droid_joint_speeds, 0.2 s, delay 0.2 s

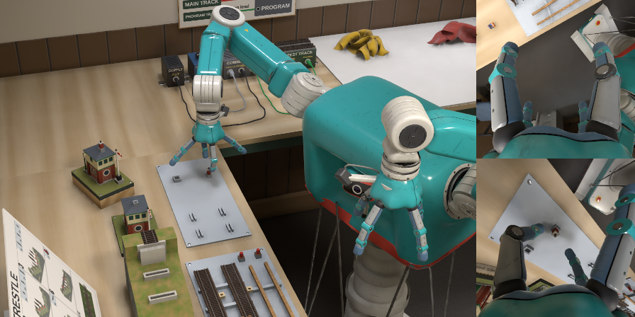R joints 113 109 -101 141 105 -81 -20, 300 -371 856, 0 -1 -100, 34 94 -1, 49, tips 0 -31 124, 96 0 109, 0 32 123, -96 0 108. L joints 156 75 -120 86 -45 105 -56, 411 325 1132, 0 0 -100, 0 -100 0, 126, tips 0 73 123, 73 0 123, 0 -73 123, -73 0 123. Torso joints 278. Base. Camera 1197 927 1919, -51 -66 -56, -80 60 1

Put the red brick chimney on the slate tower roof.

[-0.01, 0.00, 0.00, 0.00, -0.01, 0.01, 0.00, 0.61, 0.000, 0.000, 0.000, 0.000, 0.000, 0.000, 0.000, 0.000, 0.000, 0.000, 0.000, 0.000, 0.00, 0.00, 0.00, 0.00, 0.00, 0.00, 0.00, 0.00, 0.000, 0.000, 0.000, 0.000, 0.000, 0.000, 0.000, 0.000, 0.000, 0.000, 0.000, 0.000, 0.000, 0.000, 0.000, 0.00]
